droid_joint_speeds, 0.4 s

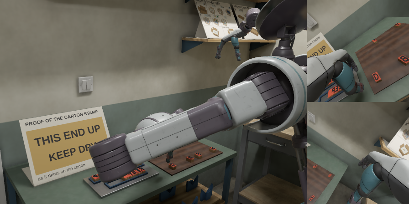R joints 21 116 18 121 100 -63 40, 561 -386 1369, 0 0 -100, 100 0 0, 119, tips 21 -14 152, 30 130 154, 6 130 155. L joints 68 57 -77 137 24 -81 77, 517 145 909, 1 0 -100, -100 5 -1, 29, tips 21 -24 153, 22 -93 155, 9 -54 92. Torso joints 513. Base. Camera -314 978 1500, 72 -65 -26, -66 -75 4

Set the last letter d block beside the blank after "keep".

[0.00, 0.00, 0.00, 0.01, 0.00, 0.00, 0.01, 0.00, 0.000, 0.000, 0.000, 0.000, 0.000, 0.000, 0.000, 0.000, 0.000, -0.08, -0.23, -0.11, -0.09, -0.19, -0.06, 0.04, 0.76, 0.000, 0.000, 0.000, 0.000, 0.000, 0.000, 0.000, 0.000, 0.000, 0.001, 0.000, 0.000, 0.000]
